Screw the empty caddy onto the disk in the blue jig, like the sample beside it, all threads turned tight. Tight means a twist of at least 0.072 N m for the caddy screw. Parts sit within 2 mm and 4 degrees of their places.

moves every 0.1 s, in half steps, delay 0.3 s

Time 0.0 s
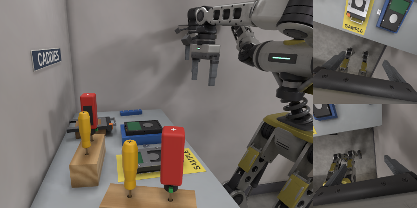C516 R545517516500600500469500595110e606459554 L541530431500600500469500595110e580481370

hold
R500494500 L500494500
R500480500e500482500 L500480500e500482500
R500464500e500464500 L500464500e500464500
R500454500e500456500 L500454500e500456500
R500454500e500458500 L500454500e500456500
R500458500e500458500 L500458500e500458500
R500470500e499460501 L500470500e499462499
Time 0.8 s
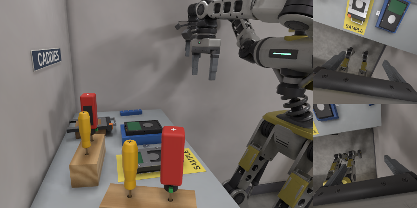C516 R545511516500600500470500595110e607455554 L541524431500600500469500595110e580477370

R500486500 L500486500
hold
hold
hold
hold
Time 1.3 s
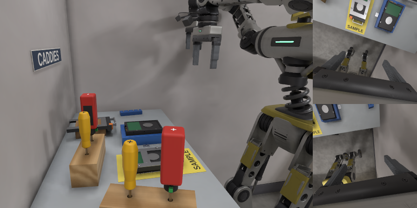C516 R545503516500600500469500595110e606444554 L541516431500600500469500595110e579467370

hold
B501500506
B503500516
B505500528
L500500497 B506500540
R499500499 L500500497 B508500550
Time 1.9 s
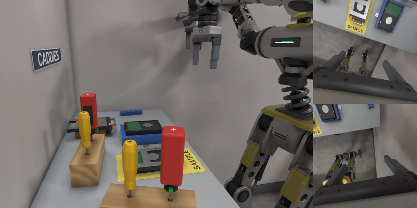C516 R545503516500600500469500595110e606445554 L541516431500600500469500595110e580467370

R500500497 B510501559
B511501566
B511501571
L501500499 B512501574
R500500500 B512501575
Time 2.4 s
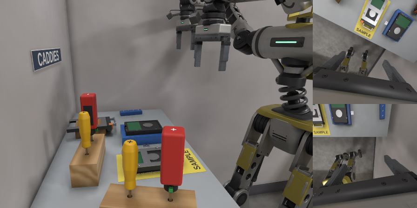C516 R531503498500600500454500589110e585445545 L542516413500600500454500589110e590467359

B512501574
B512501571
B511500566
B509500559
B508500551
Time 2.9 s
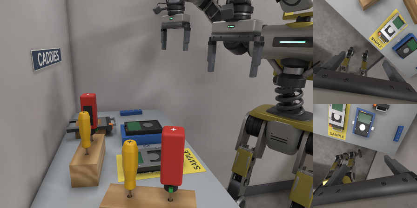C516 R516504462500600500431500572110e555445523 L550516384500600500431500572110e612467346

B507500541
L499500501 B505500529
R500500503 B503501517
hold
R500498503
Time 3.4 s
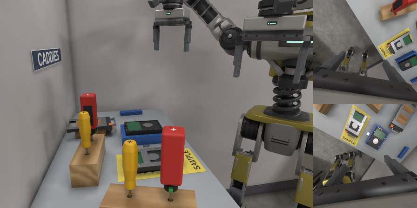C516 R512503433500600500417500556110e536445501 L562516364500600500417500555110e630467340

L499500501
hold
hold
hold
hold
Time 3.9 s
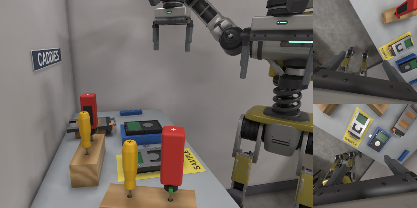C516 R512503429500600500415500553110e534445498 L564516362500600500415500553110e632467340

R484514510499480501500
R467530520499458501495
R455542529497446500500
R450546531496440501500e477558531
R450548531496436501500e484552527
R450546531497434500495e487546521
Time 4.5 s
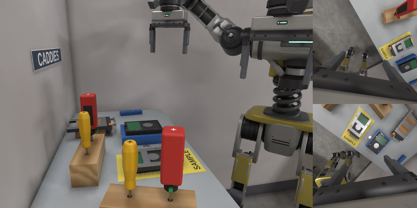C516 R508506431499600499408500539105e531450500 L564516361500600500415500553110e632467340

R450546531497434500500
R450548531497434500500
R451548533497434500500
R451546533496436498500
R450546531496436498500
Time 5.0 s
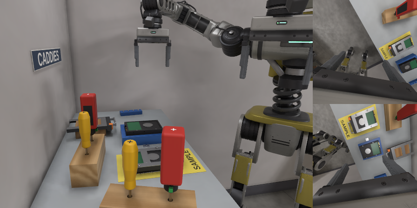C516 R495520440502600495402501480100e526464507 L564516361500600500415500553110e632467340

R448546533497434500497
R450548534499434499500
R451546533497434497500
R451546533497434497500
R450546534499434499500
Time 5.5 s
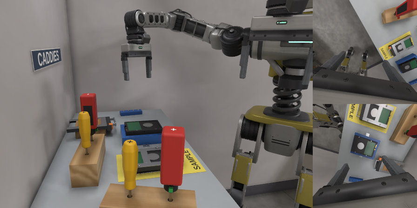C516 R481533450507600494432500426097e523472508 L564516361500600500415500553110e632467340

R450546534500434497500
R451548533500436497500
R454560533500438497500
R458570529501444499500
R473568518500464500500
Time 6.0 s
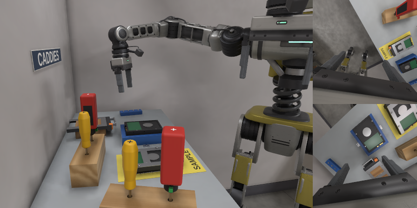C516 R467546459513599498488500401097e516481504 L564516361500600500415500553110e632467340

R488556508500486500500
R497532503
hold
hold
hold
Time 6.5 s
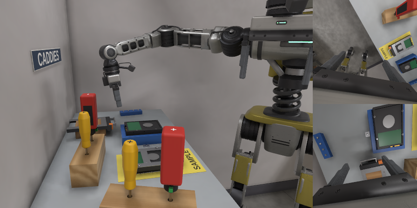C516 R458563466515599504528500404097e511490498 L564516361500600500415500553110e632467340

R500500500
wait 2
R495530491500498500500
R488562484499496501497
R488576484
R490574490501498501500
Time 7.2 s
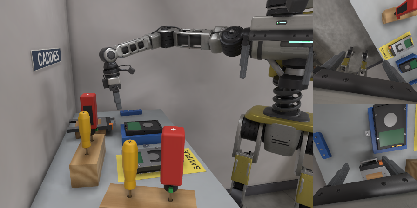C516 R458565466514599504528500404097e511490498 L564516361500600500415500553110e632467340

R496564496
R499552499
R500528500
R500508500
hold
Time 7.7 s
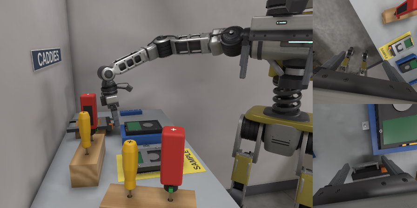C516 R456584463514599505530500405094e507501491 L564516361500600500415500553110e632467340

R500500500500500500460
R500500500500500500460
R500500500500500500460
R500498500500500500490
R500498500500500500490
R500500500500500500490
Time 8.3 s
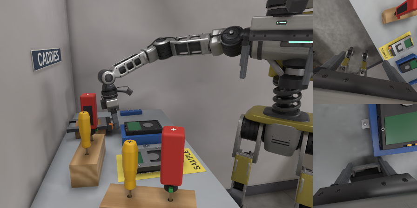C516 R456586463514599505530500405073e507503490 L564516361500600500415500553110e632467340

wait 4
R500470500
R503440500
R518428496499502501500
R541436494
R568460490499502499500
R588486488499504499500
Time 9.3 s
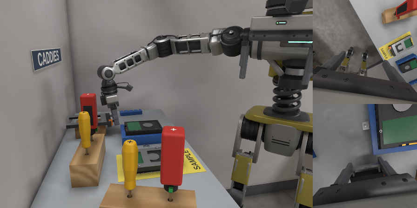C516 R456580463514599505530501405074e508499492 L564516361500600500415500553110e632467340

R598500487
R598502487499504499500
R598500487501504499500
R598500487501504499500
R596500488499504499500
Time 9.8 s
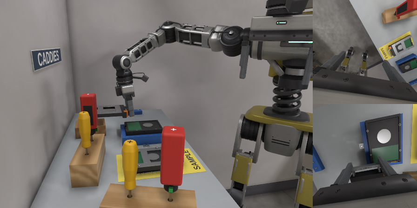C516 R475571460514599504528500404074e514483501 L564516361500600500415500553110e632467340

R596500488499504499500
R595500487500504500500
R587504486500504500500
R557518493
R527532496
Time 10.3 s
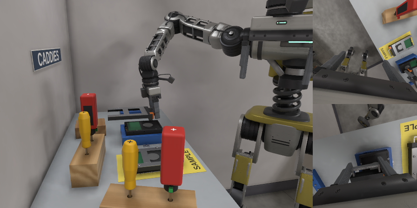C516 R502571456514599504524500403074e520473505 L564516362500600500415500553110e632467340

R509524497
hold
hold
hold
hold
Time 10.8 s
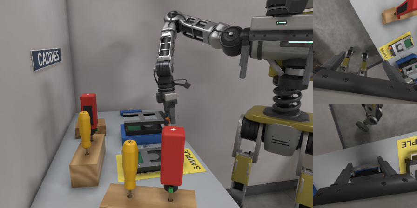C516 R516576454515599503522500403074e519473504 L563516362500600500415500553110e632467340

hold
hold
R500500500
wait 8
R500498503502500496500
R500498506503498489500
R500500503503498486500
R501502501503500486500
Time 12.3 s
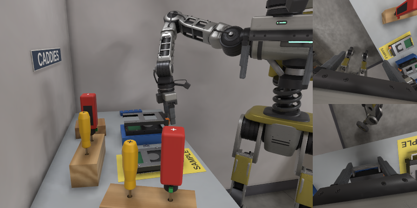C516 R516576454515599504522500403074e519473504 L564516361500600500415500553110e632467340

R500508500502500490500
R500514500
R501516501500500503500
R503514500498500507500
R504516502497500508500
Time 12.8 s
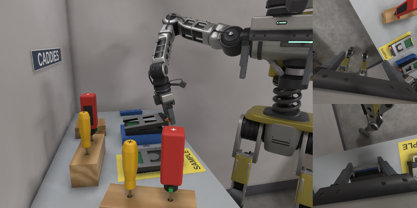C516 R516577454526596506523500403074e517476503 L564516361500600500415500553110e632467340

R501520501497500511500
R500520500497500511500
R501516499498500510500
R500512500497500508500
R500510500498500507500
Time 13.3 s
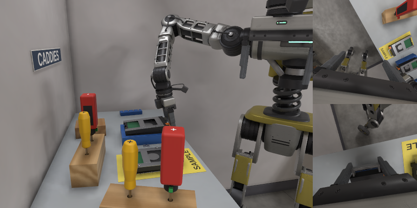C516 R516582455520598505523500403074e516477502 L564516361500600500415500553110e632467340

R500506500
hold
hold
R500500500499500499516
hold
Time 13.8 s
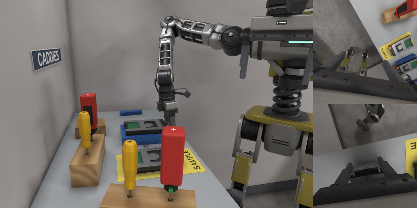C516 R516585454513599504523500403074e516478502 L564516361500600500415500553110e632467340

hold
R500500500
R500482500
R500452500e521470516
R493434513501512501488e535452522
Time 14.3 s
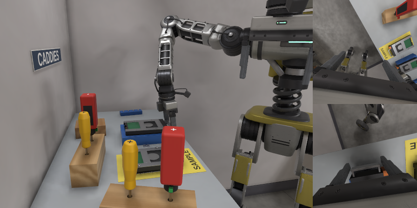C516 R516585454514599503523500403090e516478502 L564516361500600500415500553110e632467340

R481436532500534503500e548440524
R469456546500550503476e549446525
R463482554500560503500
R460498560500564503485
R459500561501564504500
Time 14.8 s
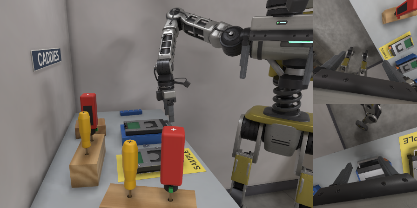C516 R514573458513599502511500401078e523468506 L564516361500600500415500553110e632467340

R458500563503564503487
R459500561503564503500
R459500561503564503491
R459500561503564503500
R458500563503564503494
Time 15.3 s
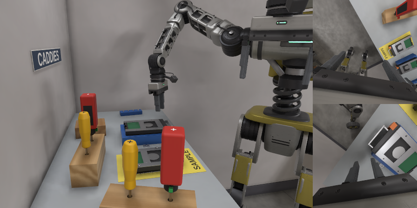C516 R504571474509600496453500412034e532461510 L564516361500600500415500553110e632467340

R459500564504566502500
R460500563504564502497
R460502563504564502500
R460502563504564502500
R460500563504564502500
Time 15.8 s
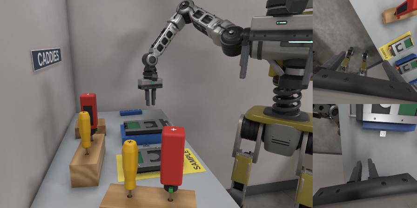C516 R492570492503600494410500457019e534461512 L564516361500600500415500553110e632467340

R460500563506564500500e480512491
R460504563504564499500e476516490
R463518557504558499500
R471536547503548500500
R482548531503532500500
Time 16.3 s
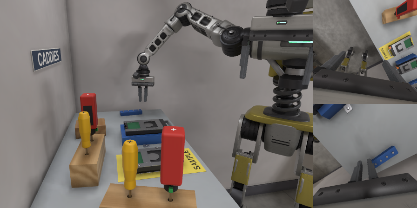C516 R482571510500600498402500517016e532464512 L564516362500600500415500553110e632467340

R491550514503514500500
R497536503
R500516500
hold
hold
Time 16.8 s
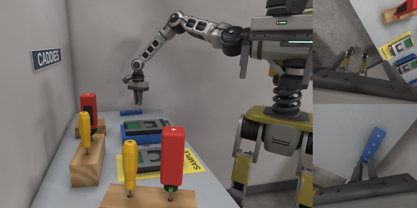C516 R475580520500600500415500553016e524474510 L564516362500600500415500553110e632467340

R500500500
hold
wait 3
R499514501
R497524503
R497524500
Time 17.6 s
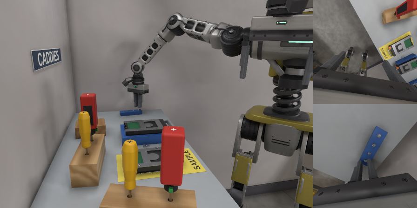C516 R475582520500600500415500553016e523475510 L564516361500600500415500553110e632467340

R499516501
R500508500
hold
hold
R500500500500500500484
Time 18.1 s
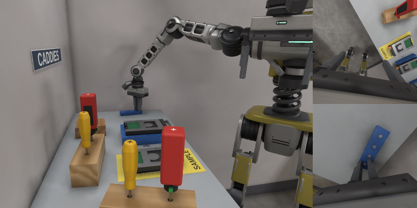C516 R475587521500600500415500553016e522479509 L564516361500600500415500553110e632467340

hold
hold
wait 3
R501470499
R503438494
R509424475
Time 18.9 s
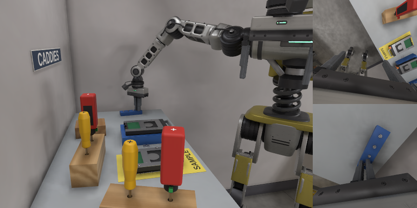C516 R475587521500600500415500553008e522479509 L564516361500600500415500553110e632467340

R518432449e524434491
R526456426e513440479
R530482410e501456475
R532496403e494466470
R532502403e488474467
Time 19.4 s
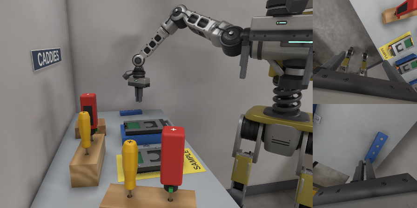C516 R477572513500600501415499553008e527466509 L564516362500600500415500553110e632467340

R533502405e487476463
R533500405497502500500e483478459
R532500403
R532500403
R533500407
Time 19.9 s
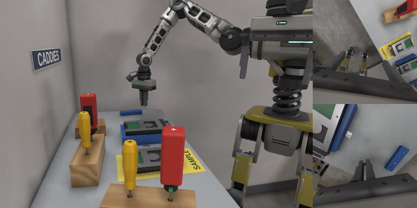C516 R486571486500600501415500553008e525457500 L564516361500600500415500553110e632467340

R530502416
R520512440
R511522468
R505518487
hold
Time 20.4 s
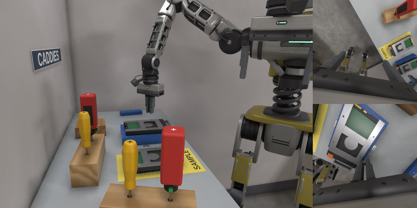C516 R494571461500600500415500553008e519452486 L564516361500600500415500553110e632467340

hold
hold
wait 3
R500506500
R499512501499500499500
R499514501e493510496
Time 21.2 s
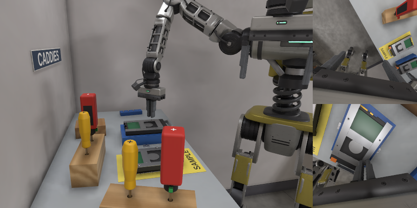C516 R495574459500600500415500553008e516454483 L564516361500600500415500553110e632467340

R499510501
R499508499
R499506499
R500504500
hold
